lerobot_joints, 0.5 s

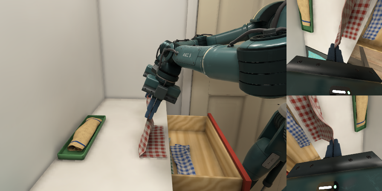R joints 71 32 -80 95 53 -81 -26, 549 -121 943, 39 -1 -92, 92 -1 39, 2. L joints 77 28 -88 97 56 -80 -18, 528 86 946, 38 1 -93, -93 0 -38, 2. Torso joints 447. Base. Camera 481 665 1208, 11 -94 -32, -99 -11 0
{"right_j1.pos": 70.8, "right_j2.pos": 31.6, "right_j3.pos": -80.2, "right_j4.pos": 95.0, "right_j5.pos": 53.1, "right_j6.pos": -80.7, "right_j7.pos": -25.8, "right_grip.pos": 2, "left_j1.pos": 76.6, "left_j2.pos": 27.9, "left_j3.pos": -88.1, "left_j4.pos": 97.2, "left_j5.pos": 56.4, "left_j6.pos": -80.2, "left_j7.pos": -18.2, "left_grip.pos": 2, "t1.pos": 447.5, "forward.pos": 0.0, "left.pos": 0.0, "turn_left.pos": 0.0}

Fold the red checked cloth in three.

{"right_j1.pos": 67.4, "right_j2.pos": 33.8, "right_j3.pos": -81.7, "right_j4.pos": 101.2, "right_j5.pos": 49.8, "right_j6.pos": -81.0, "right_j7.pos": -21.1, "right_grip.pos": 0, "left_j1.pos": 73.3, "left_j2.pos": 29.9, "left_j3.pos": -90.0, "left_j4.pos": 103.9, "left_j5.pos": 52.2, "left_j6.pos": -80.7, "left_j7.pos": -12.6, "left_grip.pos": 0, "t1.pos": 447.3, "forward.pos": 0.1, "left.pos": 0.0, "turn_left.pos": 0.0}
